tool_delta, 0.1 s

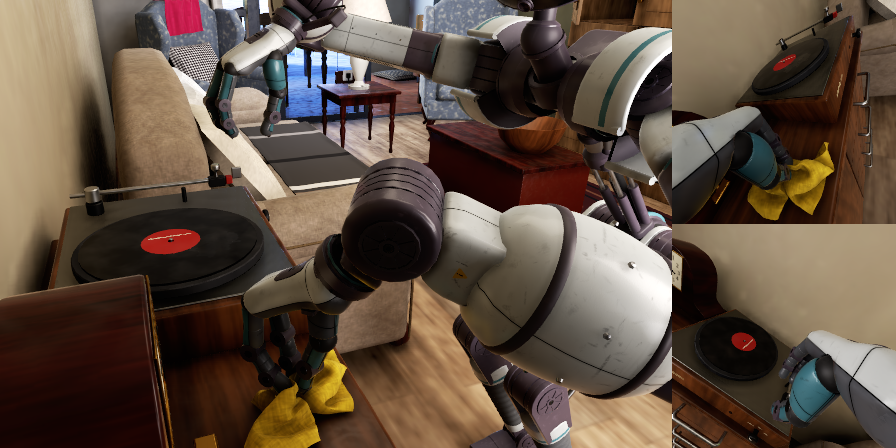R -148 222 902, -8 100 -4, -90 -9 -43, 40, tips 21 28 153, 30 88 154, 6 89 154. L -48 403 486, -1 100 1, 91 1 -41, 0, tips 19 -47 154, 29 -62 155, 6 -63 154. Camera 1268, 0 41 91, 100 0 0

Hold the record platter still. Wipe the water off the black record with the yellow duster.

R500500500500500500499t500500500i500501500m500500500 L500500498500500500542t502527500i500468500m500471501
